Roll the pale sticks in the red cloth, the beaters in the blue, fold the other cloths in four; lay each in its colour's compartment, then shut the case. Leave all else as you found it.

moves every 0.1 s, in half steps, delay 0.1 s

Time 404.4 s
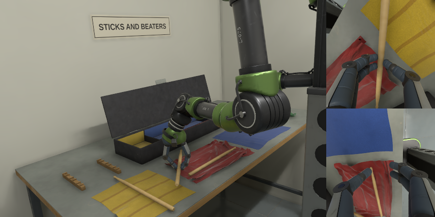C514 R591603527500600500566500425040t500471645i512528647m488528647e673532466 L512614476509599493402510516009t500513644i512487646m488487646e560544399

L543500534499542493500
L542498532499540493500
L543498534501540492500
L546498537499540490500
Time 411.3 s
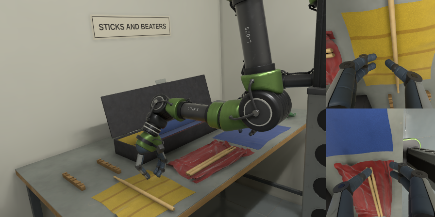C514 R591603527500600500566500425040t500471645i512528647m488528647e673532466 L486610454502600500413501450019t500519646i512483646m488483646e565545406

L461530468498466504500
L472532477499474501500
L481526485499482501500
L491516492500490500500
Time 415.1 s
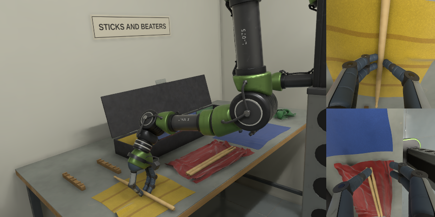C514 R591603527500600500566500425040t500471645i512528647m488528647e673532466 L479621448500600500427500432009t500512645i512486647m488487647e560546412

hold
L500498497
L500494497
L501486499
L501478501500504500500
L508470506500516500500
L515466511500528500500
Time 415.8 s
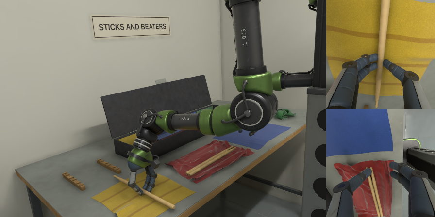C514 R591603527500600500566500425040t500471645i512528647m488528647e673532466 L479620448500600500426500432009t500512645i512486647m488487647e561546412

L529470520500538500500
L538478528499542499500
L546488534499542496500
L550494538499542493500
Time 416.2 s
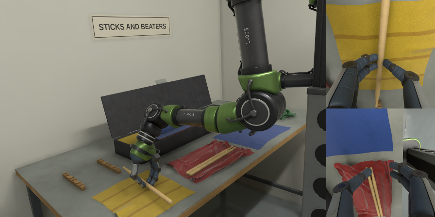C514 R591603527500600500566500425040t500471645i512528647m488528647e673532466 L483614452500600499413500451009t500512645i512486647m488487647e565545407

L553498541499542493500
L554498546499542493500
L555500544499542493500
L554498546499540493500
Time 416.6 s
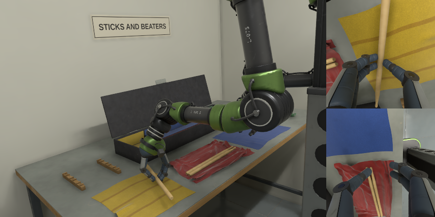C514 R591603527500600500566500425040t500471645i512528647m488528647e673532466 L492614459504600497404503474009t500512645i512486647m488487647e565544403

L554498543499540493500
L553498544500542494500
L554498543501542492500
L555500544501542492500
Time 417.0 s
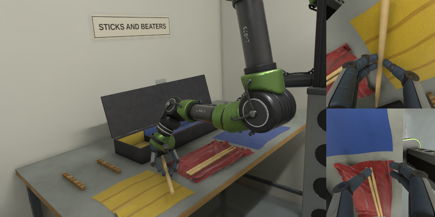C514 R591603527500600500566500425040t500471645i512528647m488528647e673532466 L500614466506600495400506494009t500512645i512486647m488487647e564544400

L555498544499542493500
L554498546499542493500
L553498544499542493500
L553498544501540492500
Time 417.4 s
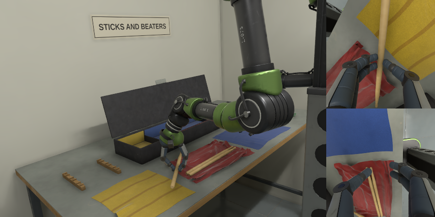C514 R591603527500600500566500425040t500471645i512528647m488528647e673532466 L510614474509599492402510520009t500512645i512486647m488487647e561544398

L554500543499540493500
L554498546499540493500
L557500549498540491500
L555500553497538487500
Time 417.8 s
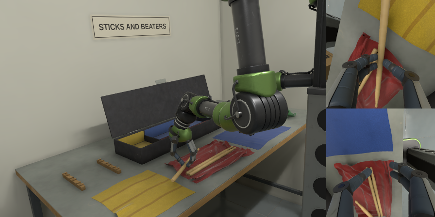C514 R591603527500600500566500425040t500471645i512528647m488528647e673532466 L520613482511599489412515545009t500512645i512486647m488487647e557545400

L553502554494532484500
L549502555491526481500
L546504552488520481500
L546504552487518479500
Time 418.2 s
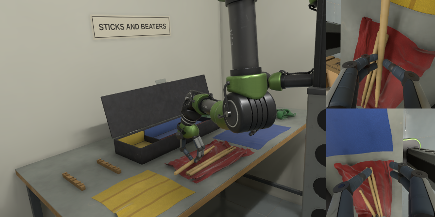C514 R591603527500600500566500425040t500471645i512528647m488528647e673532466 L529614491517597482424524560009t500512645i512486647m488487647e553546409

L544504552487516479500
L542506551487516479500
L537510545490514482500
L531514534494510487500
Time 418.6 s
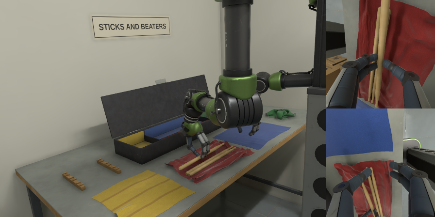C514 R591603527500600500566500425040t500471645i512528647m488528647e673532466 L536615499524593473432536564009t500512645i512486647m488487647e551547419

L520518522496506493500
L511518509
L505516503
L503512500
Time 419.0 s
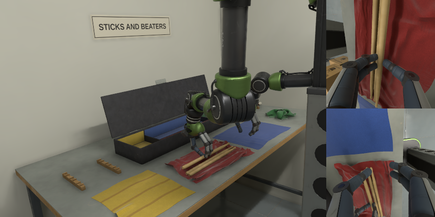C514 R591603527500600500566500425040t500471645i512528647m488528647e673532466 L540618504528591469438542566009t500512645i512486647m488487647e550547426

hold
L501504499
hold
L501500499
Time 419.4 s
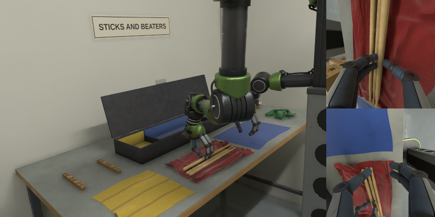C514 R591603527500600500566500425040t500471645i512528647m488528647e673532466 L541619504528591469438542566009t500512645i512486647m488487647e550547426

hold
Lt500489495i500510496m500510496
Lt500496499i500503499m500503499
Lt500501500i500499500m500499500
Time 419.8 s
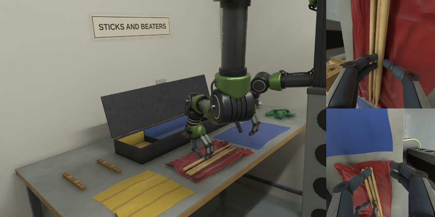C514 R591603527500600500566500425040t500471645i512528647m488528647e673532466 L541619504528591469438542566009t500513645i512486647m488487647e550547426

Lt500502500i500498500m500498500
Lt500503500i500497500m500497500
Lt500503500i500497500m500497500
Li500498500
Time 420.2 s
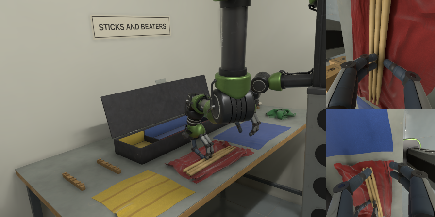C514 R591603527500600500566500425040t500471645i512528647m488528647e673532466 L541619504528591469438542566015t500516645i512483647m488484647e550547426

Lt500502500
hold
Lt500501500
Lm500500499
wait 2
L500498500
L499496501
L496490504
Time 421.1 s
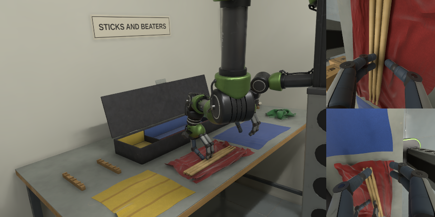C514 R591603527500600500566500425040t500471645i512528647m488528647e673532466 L541619504528591469438542566019t500518646i512482647m488482646e550547426

L493482504501500501500
L493470501507500505500
L492460491511500509500
L488454465517500517500
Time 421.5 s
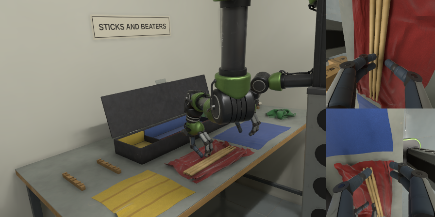C514 R591603527500600500566500425040t500471645i512528647m488528647e673532466 L539615505526592472437539567019t500518646i512482647m488482646e550547424

L483452435524500521500
L480454414528502526500
L480460405528502526500
L483474405523502523500
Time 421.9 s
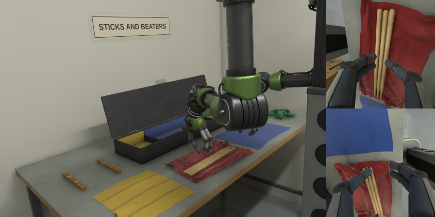C514 R591603527500600500566500425040t500471645i512528647m488528647e673532466 L536608495515598484433522571019t500518646i512482647m488482646e552547410

L484488410519500518500
L487498413516500515500
L487504416513500512500
L490504429511500509500
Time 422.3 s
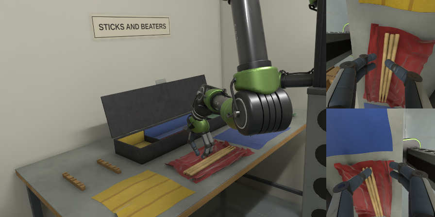C514 R591603527500600500566500425040t500471645i512528647m488528647e673532466 L534606480504600495432506573019t500518646i512482647m488482646e555542388

L493504444507500507500
L498502467505500506500
hold
L499500496
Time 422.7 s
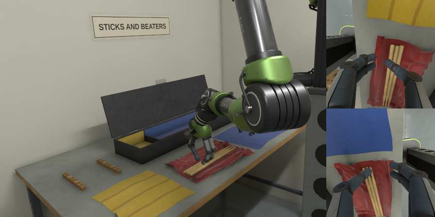C514 R591603527500600500566500425040t500471645i512528647m488528647e673532466 L532606471500600500432500573019t500518646i512482647m488482646e558536375

hold
hold
R493508493 L503508503t500504500i500496500m500496500
R484518482 L507518505t500506500i500495500m500495500
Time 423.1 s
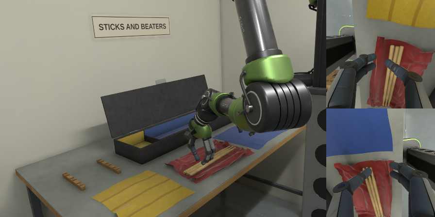C514 R591603527500600500566500425040t500471645i512528647m488528647e673532466 L532607471499600500432500573019t500518646i512482647m488482646e558536374

R471530470500498500500 L514532509t500505500
R463540461500496500500 L516540512
R456546456500496500500 L518544514
R456548453500496500500 L516544512
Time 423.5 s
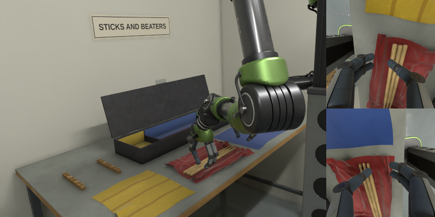C514 R587608522500600500567500426040t500471645i512528647m488528647e675534473 L534612473499600500432500573029t500524646i512478647m488478646e556537376

R460548458 L512536508
R469544466500498500500 L507528505
R481538479 L503520503
R491530490 L501518499
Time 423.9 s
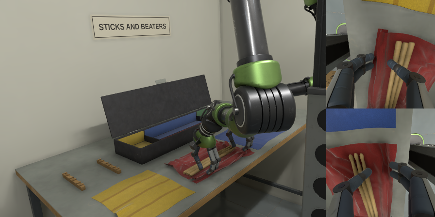C514 R580617515501600501568500427040t500471645i512528647m488528647e673537486 L536618474499600500432500573029t500524646i512478647m488478646e553538379

R497524497 L501516499
R500522500 L501516499
R500518500 L500514500
R500514500 L500512500
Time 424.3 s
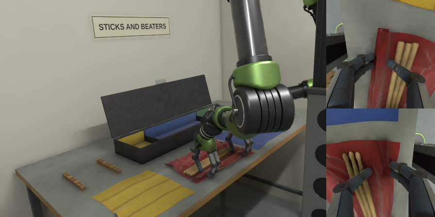C514 R579621514501600500568500427040t500471645i512528647m488528647e672538487 L536621474499600500432500573029t500524646i512478647m488477646e553538379

hold
hold
hold
Rt500505500i500495500m500496500 Lt500495500i500505500m500504500
hold
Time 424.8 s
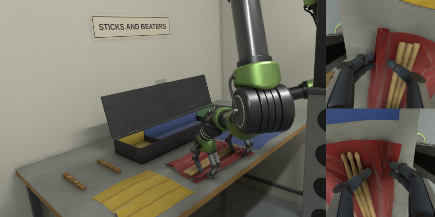C514 R579622514501600500568500427040t500471645i512528647m488528646e671538487 L536622474499600500432499573029t500523645i512477647m488477646e553538380

Rt500505500m500496500 Lm500504500
Rt500505500i500495500m500496500 Lt500495500i500505500m500505500
Rt500505500i500495500m500496500 Li500505500
Rt500505500 Lt500495500i500505500m500505500
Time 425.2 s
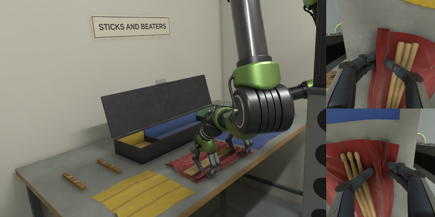C514 R579622514500600500568500427030t500476645i512523646m488524646e671538487 L536622474499600500432499573020t500519645i512482647m488482646e553539380

Rt500505500i500496500m500496500 Lt500496500i500505500m500505500
Rt500504500i500496500 Lt500496500i500505500m500505500
Rt500504500i500496500m500496500 Lt500496500i500505500m500505500
Rt500504500i500496500 Lt500496500i500505500m500505500
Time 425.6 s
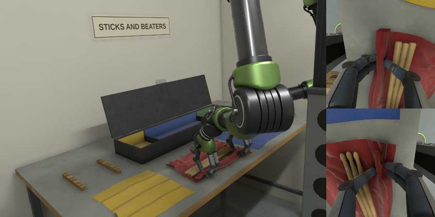C514 R579622514500600500568500427019t500482645i512517646m488519646e671538487 L536622474499600500432499573008t500513645i512488647m488488647e553539380

Rt500504500i500496500m500497500 Lt500496500i500505500m500505500
Rt500504501i500496501m500497501 Lt500496500i500505500m500505500
Rt500504501i500496501m500497501 Lt500496500i500505500m500505500
Rt500504500i500496500m500496500 Lt500496500i500505500m500505500
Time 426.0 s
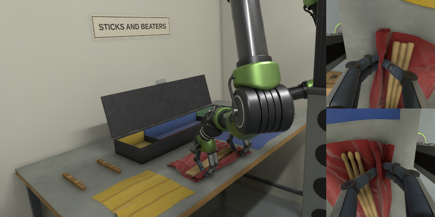C514 R579622514500600501568500427012t500486645i512513646m488516646e671538487 L536622474499600500432499573000t500509645i512492647m488493647e553539380

Rt500506500i500494500m500495500 Lt500496500i500505500m500505500
R503506500t500506500i500494500m500495500 Lt500499500i500506500m500506500
Rt500505500i500495500m500496500 Lt500489495i500510496m500510496
Rt500505500i500495500m500495500 L499506499t500478487i500518490m500518490
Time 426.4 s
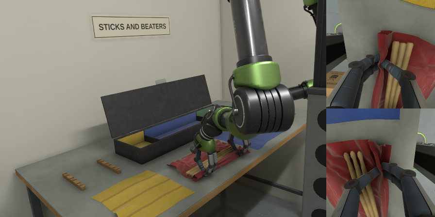C514 R579621514500600501568500427000t500492646i512507647m488511646e671538487 L536621474499600500432499573000t500509646i512495648m488496648e553538380

Rt500505500i500494500m500495500 Lt500469480i500524485m500524485
Rt500501500m500495500 Lt500470481m500524486
Rt500500499i500499499m500494500
Rm500494500 Li500523487
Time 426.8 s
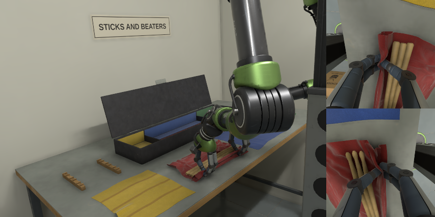C514 R579621514500600501568500427000t500493647i512505648m488507647e671538487 L536622474500600500432499573000t500507645i512496647m488496647e553539380

Rm500493499
Rt500512495i500490496m500492496
Rt500523488i500481491m500485491
Rt500530481i500475487m500479487
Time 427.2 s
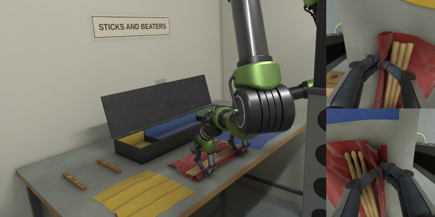C514 R579621514500600500568500427000t500492646i512505647m488504647e671538487 L536622474500600500432499573000t500507645i512496647m488496647e553539380

Ri500476487
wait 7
R503500500 L499500499
R503496500 L499494499
R503490500 L499490499
